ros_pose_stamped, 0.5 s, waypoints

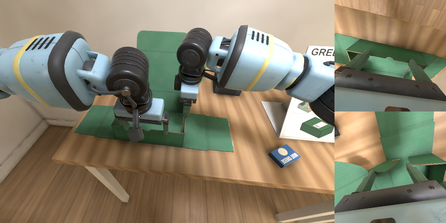R 560 -65 951, 17 -2 -99, -98 13 -17, 85. L 445 67 953, 15 -2 -99, 13 99 0, 109. Base. Head 1 47. Camera 193 1 1302, 68 1 -74, 1 -100 0
right_pose: {position: {x: 0.5600, y: -0.0645, z: 0.9505}, orientation: {x: -0.657, y: 0.749, z: -0.064, w: 0.056}}
right_gripper: {position: 0.0854}
left_pose: {position: {x: 0.4454, y: 0.0672, z: 0.9533}, orientation: {x: 0.067, y: 0.995, z: -0.004, w: 0.074}}
left_gripper: {position: 0.1095}
base: {forward: 0.0000, left: 0.0000, turn_left: 0.000}
head: {pan: 0.010, tilt: 0.828}

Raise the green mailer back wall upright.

right_pose: {position: {x: 0.5188, y: -0.0581, z: 0.9521}, orientation: {x: -0.662, y: 0.747, z: 0.039, w: -0.040}}
right_gripper: {position: 0.0845}
left_pose: {position: {x: 0.4484, y: 0.0672, z: 0.9396}, orientation: {x: 0.067, y: 0.995, z: -0.004, w: 0.070}}
left_gripper: {position: 0.1100}
base: {forward: 0.0000, left: -0.0001, turn_left: 0.000}
head: {pan: 0.012, tilt: 0.829}
